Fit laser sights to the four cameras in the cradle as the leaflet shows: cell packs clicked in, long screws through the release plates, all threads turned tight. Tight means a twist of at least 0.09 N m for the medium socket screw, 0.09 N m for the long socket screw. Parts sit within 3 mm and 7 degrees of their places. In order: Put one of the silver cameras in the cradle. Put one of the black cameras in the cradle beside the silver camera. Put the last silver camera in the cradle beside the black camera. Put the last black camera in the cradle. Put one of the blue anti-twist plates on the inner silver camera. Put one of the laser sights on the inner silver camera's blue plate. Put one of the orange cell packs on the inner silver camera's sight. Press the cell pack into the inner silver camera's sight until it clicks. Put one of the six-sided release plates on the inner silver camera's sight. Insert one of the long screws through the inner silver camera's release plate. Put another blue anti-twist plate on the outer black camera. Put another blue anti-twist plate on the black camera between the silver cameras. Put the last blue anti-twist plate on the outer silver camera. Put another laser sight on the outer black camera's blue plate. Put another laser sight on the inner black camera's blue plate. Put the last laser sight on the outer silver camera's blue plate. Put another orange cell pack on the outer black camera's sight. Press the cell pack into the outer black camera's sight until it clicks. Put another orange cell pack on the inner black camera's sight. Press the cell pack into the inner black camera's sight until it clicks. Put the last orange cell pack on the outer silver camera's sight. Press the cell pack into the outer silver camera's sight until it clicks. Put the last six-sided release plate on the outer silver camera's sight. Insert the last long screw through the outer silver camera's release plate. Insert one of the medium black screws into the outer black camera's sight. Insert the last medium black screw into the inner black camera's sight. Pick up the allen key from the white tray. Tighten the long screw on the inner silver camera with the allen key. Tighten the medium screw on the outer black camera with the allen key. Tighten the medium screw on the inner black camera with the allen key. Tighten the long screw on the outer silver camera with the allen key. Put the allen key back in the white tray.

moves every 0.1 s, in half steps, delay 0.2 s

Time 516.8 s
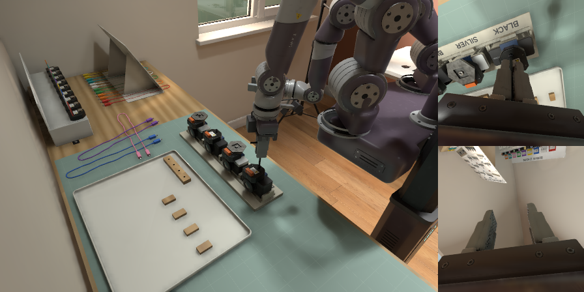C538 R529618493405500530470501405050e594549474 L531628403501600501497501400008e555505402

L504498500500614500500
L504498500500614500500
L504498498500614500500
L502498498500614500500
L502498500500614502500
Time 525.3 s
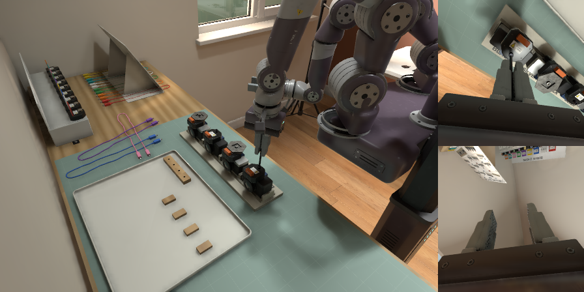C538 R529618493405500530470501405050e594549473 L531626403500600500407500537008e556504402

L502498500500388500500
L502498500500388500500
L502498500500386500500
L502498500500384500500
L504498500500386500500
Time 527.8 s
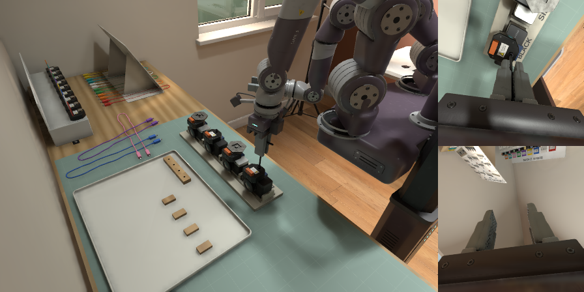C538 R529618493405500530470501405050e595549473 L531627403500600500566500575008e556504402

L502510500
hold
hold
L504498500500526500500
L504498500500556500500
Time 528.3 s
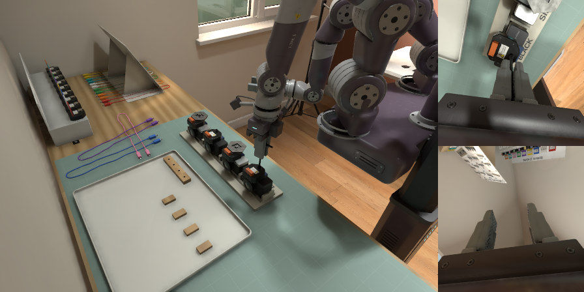C538 R529618493405500530470501405050e595549473 L531629403500600500566500575008e554505402

L502498498500582500500
L502498498500602500500
L502498500500612500500
L504498500500614500500
L504498500500614500500
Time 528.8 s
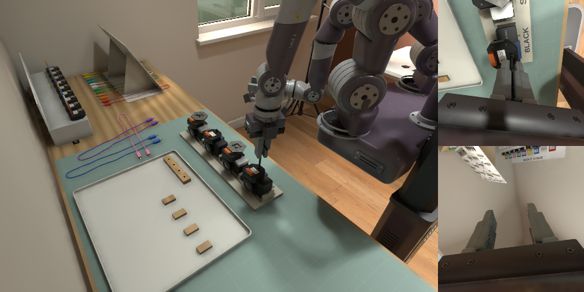C538 R529618493405500530470500405050e595549473 L531629403500600500599500514008e554505402

L502498500500612500500
L502498500500614500500
L502498498500612500500
L502498498500612500500
L502498500500612500500
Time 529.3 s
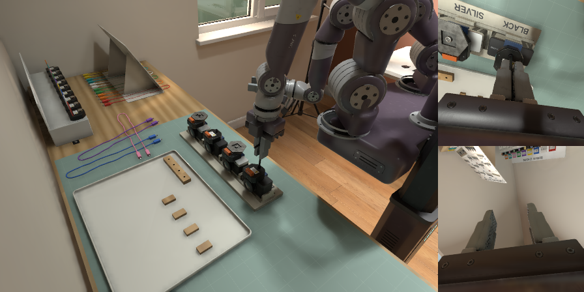C538 R529618493405500530470501405050e595549473 L531629403500600500557500418008e554506402

L502498500498612502500
L502498500500614502500
L504498498500614500500
L504498498500614500500
L502498500498614500500
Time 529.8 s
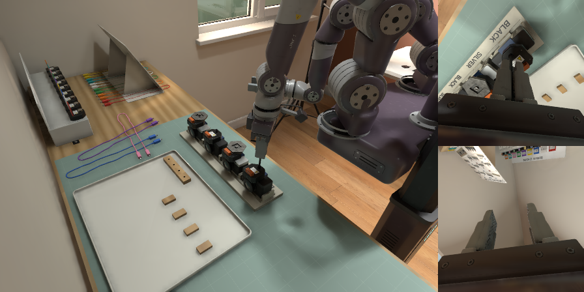C538 R529618493405500530470500405050e595549473 L531629403500600500455500411008e554506402

L502498500498612500500
L502498500500614500500
L502498500502614500500
L502498498500614500500
L504498498500614502500
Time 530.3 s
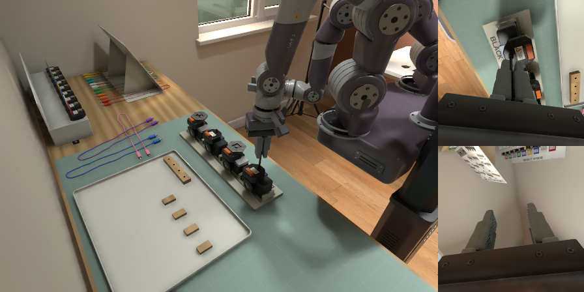C538 R529618493405500530470501405050e595549473 L531629403501600500400501500008e554506402

L504498500500614502500
L502498500500610500500
L502498500500590500500
L502496500500568500500
L502490500500536500500
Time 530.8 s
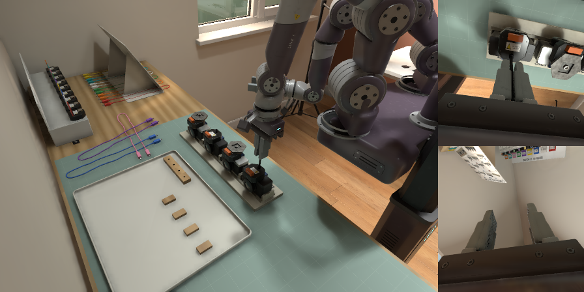C538 R529618493405500530470501405050e595549473 L531629403500600500451500587008e554506402

L504484500500504500500
L504488498500452500500
L502494498500408500500
L502498500500390500500
L502498500500388500500
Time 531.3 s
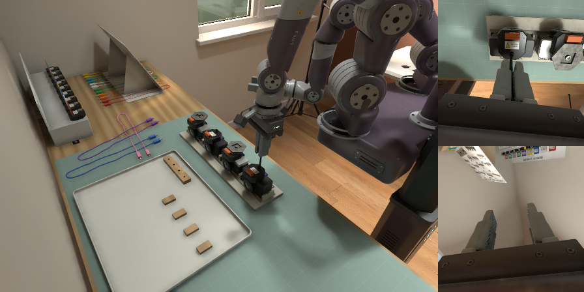C538 R529618493405500530470500405050e595549473 L531627403500600500448500585008e556504402

L502498500500386500500
L502498500500384500500
L504498500500384500500
L504498500500386500500
L502498500500386500500
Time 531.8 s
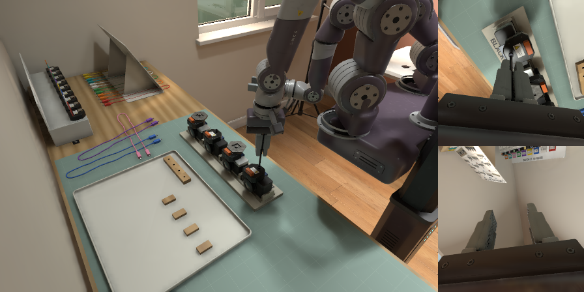C538 R529618493405500530470500405050e595549473 L531627403500600500400500493008e556504402

L502498500500386500500
L502498500500386500500
L502498498500386500500
L502498498500386500500
L502498500500386500500
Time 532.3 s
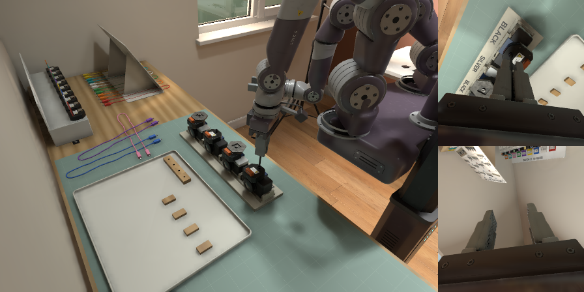C538 R529618493405500530470501405050e595549473 L531627403501600500461500408008e556504402

L504498500500384502500
L504498500500386502500
L502498500500386500500
L502498500502386500500
L502498500502386500500
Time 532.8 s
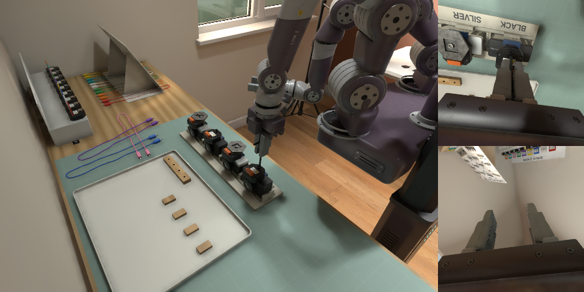C538 R529618493405500530470500405050e595549473 L531627403500600500564500423008e556504402

L502498500500384500500
L502498500500386500500
L504498500500386500500
L504498498500386500500
L502500498500394500500
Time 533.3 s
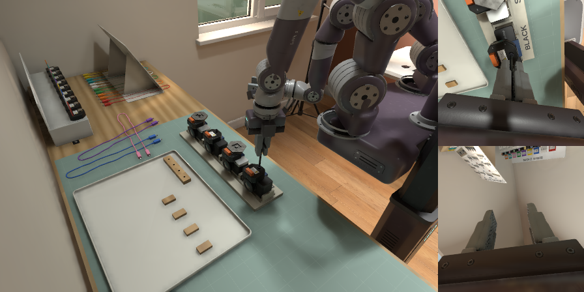C538 R529618493405500530470501405050e595549473 L531627403500600500597500523008e556504402

L502500500500434500500
hold
hold
hold
L502500500498500502500
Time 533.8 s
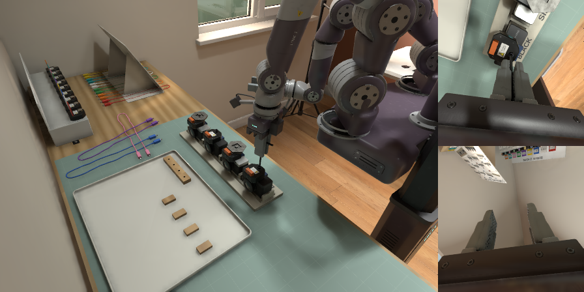C538 R529618493405500530470501405050e595549473 L531627403500600500566499575008e555504402

L502504500
L502508500
L502508500
L502504500
hold
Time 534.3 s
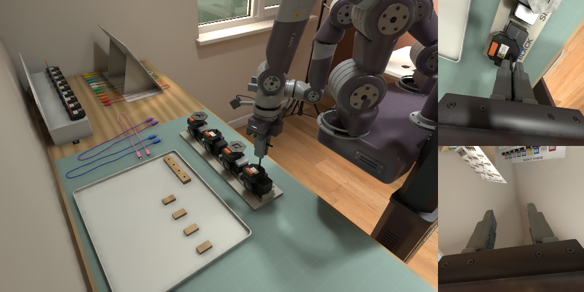C538 R529618493405500530470500405050e595549473 L531628403500600499566501575008e554505402

hold
L502498498500526500500
L502496500500556500500
L504496500500584500500
L504496500500604500500
L504498498500612500500
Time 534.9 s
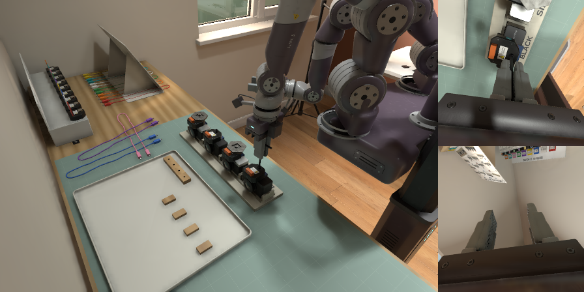C538 R529618493405500530470501405050e595549473 L531629403500600499580501560008e553505402

L504498498500612500500
L502498498500614500500
L502498500500610500500
L502498500500582500500
L502498500500552500500
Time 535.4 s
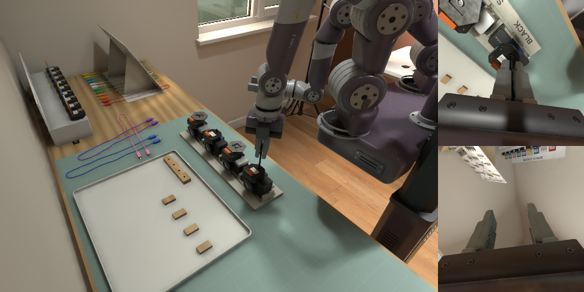C538 R529618493405500530470500405050e595549473 L531629403499600500592501461008e553505402

L504498500500540500500
L504498500500538500500
L502498500500536500500
L502498500500542500500
L502498498500570500500
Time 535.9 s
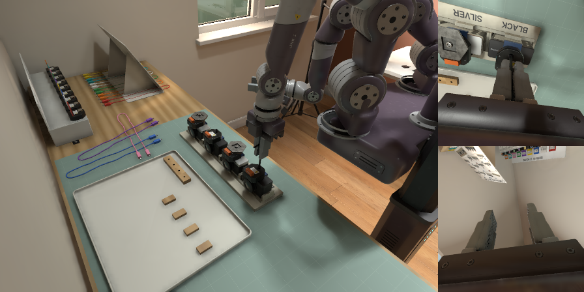C538 R529618493405500530470501405050e595549473 L531629403500600501557501418008e553505402

L502498498500598500500
L502498500500610500500
L502498500500614502500
L502498500500612502500
L504498500500614500500
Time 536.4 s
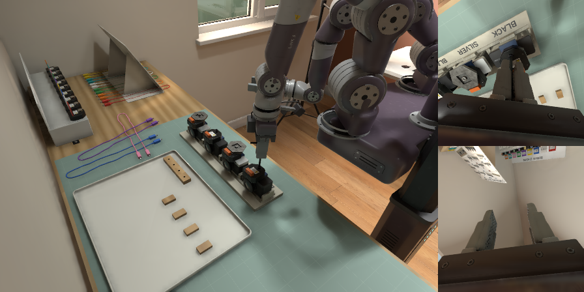C538 R529618493405500530470501405050e595549473 L531629403501600501485501401008e553506402

L504498500500614500500
L502498498500614500500
L502498498500614500500
L502498500500614502500
L502498500500614502500
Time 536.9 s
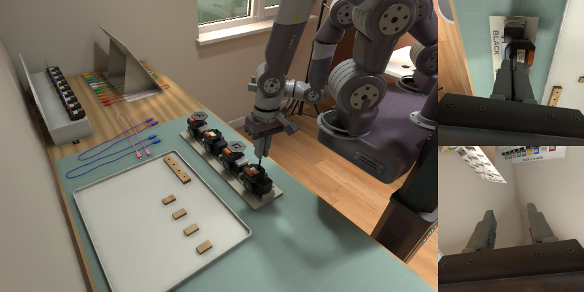C538 R529618493405500530470501405050e595549473 L531629403501600500405501467008e554506402

L504498498500608500500
L502498500500496500500
L502498500
hold
hold
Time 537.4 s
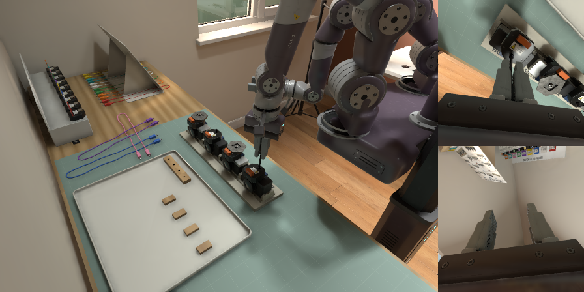C538 R529618493405500530470500405050e595549473 L531629403501600500407501538008e554506402

hold
L502498500500532502500
L500498500500560502500
L500498500500544500500
hold
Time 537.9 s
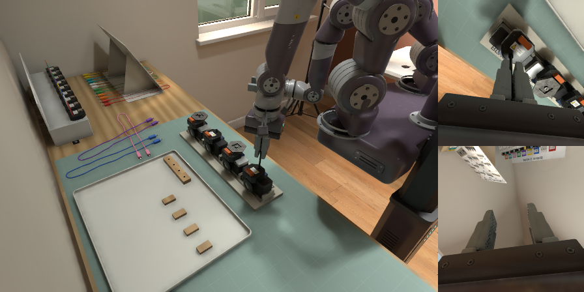C538 R529618493405500530470501405050e595549473 L531629403500600500411500545008e554506402

hold
L502498500502502502500
hold
hold
L502498500500488502500
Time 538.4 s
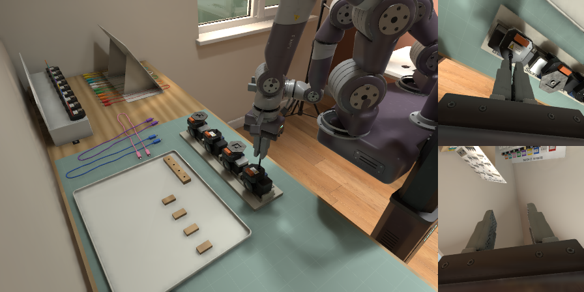C538 R529618493405500530470501405050e595549473 L530629403500600500417500556008e553506402

L502494500500476502500
L502478500500480500500
L500462504500486500500
L494472513500466500500
L487488523500438498500
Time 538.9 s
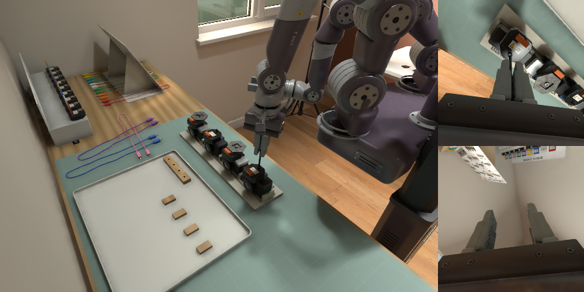C538 R529618493405500530470501405050e595549473 L530626403500600500410500545008e556505402

L478498534500416500500
L475500539500400500500
L473498543502394500500
L475498543502392500500
L475498541502392502500
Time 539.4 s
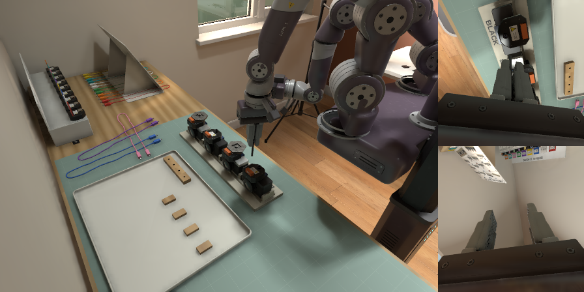C538 R529618493405500530470501405050e595549473 L525624411500600499403500475008e556504405

L475498541502392502500
L475498541502392500500
L473498541502392500500
L473500541502392500500
L475500541502392502500
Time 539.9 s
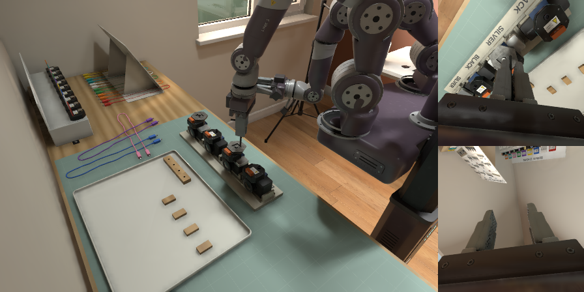C538 R529618493405500530470500405050e595549473 L517623423500600499472499404008e551506411

L475498541502394502500
L475498541502392500500
L475498539502394500500
L473498541500392500500
L475498541500394500500
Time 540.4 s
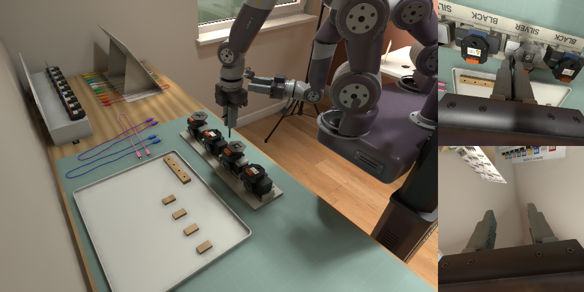C538 R529618493405500530470500405050e595549473 L509624435501600499569499427008e545509417

L475498541502392502500
L477498540502398502500
L478498536500404502500
L483498526500426502500
L490498517502452500500
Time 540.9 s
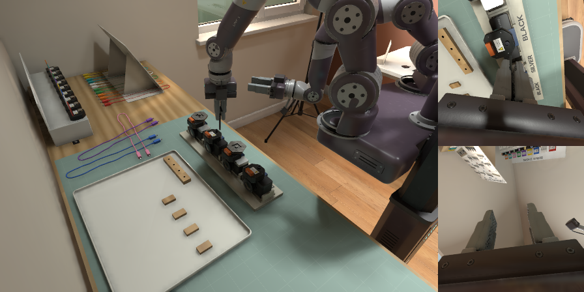C538 R529618493405500530470500405050e595549473 L501624446501600500598499518008e541513423

L497496508502476500500
hold
hold
hold
L504508500500544502500
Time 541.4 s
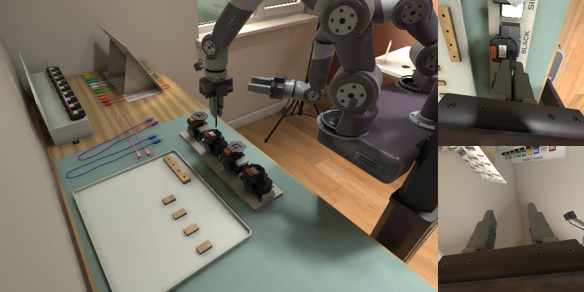C538 R529618493405500530470501405050e595549473 L499624449500600500588499548008e539515425

L504514500500582502500
L504512498500558502500
L504506498500518500500
L504506498
L502508500500500500500
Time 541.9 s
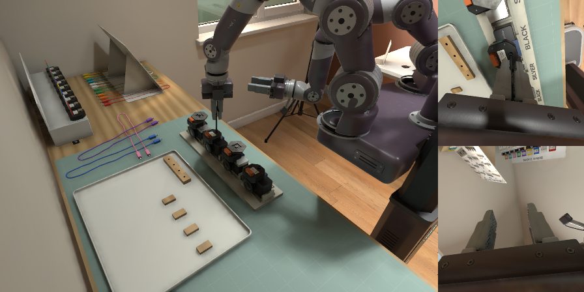C538 R529618493405500530470500405050e595549473 L499626449500600500599500510008e538516426

L502506500
hold
hold
L502500498500526500500
L502498498500554500500
L502498498500578500500
